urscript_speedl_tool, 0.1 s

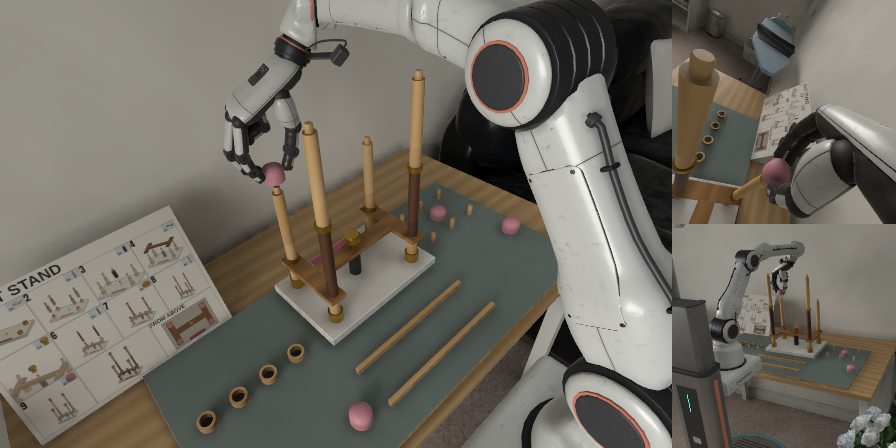R -159 408 662, 0 100 0, -91 0 -41, 36, tips 22 38 176, 34 95 178, 9 95 177, -15 61 79, -31 59 72. Base. Camera 781, -6 65 76, 100 9 0

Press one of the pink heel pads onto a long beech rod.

speedl(in_tool([0.000, 0.000, 0.000, 0.00, 0.00, 0.00]), a=5)
rq_move(216)
set_thumb([0.000, 0.000, 0.000])
set_index([0.000, 0.000, 0.000])
set_middle([0.000, 0.000, 0.000])
set_ring([0.000, 0.000, 0.000])
set_little([0.000, 0.000, 0.000])
set_base([0.000, 0.000, 0.00])
